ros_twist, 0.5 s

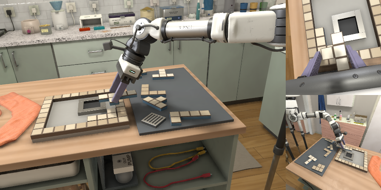R 927 -29 82, 52 1 -86, 3 -100 1, 61. Base. Camera 947 675 426, -14 -88 -45, -98 18 -5

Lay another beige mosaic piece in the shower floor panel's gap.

twist: {linear: {x: 0.188, y: 0.041, z: -0.020}, angular: {x: 0.00, y: 0.01, z: -0.04}}
gripper: {position: 0.051}
cmd_vel: {linear: {x: 0.000, y: 0.000}, angular: {z: 0.000}}
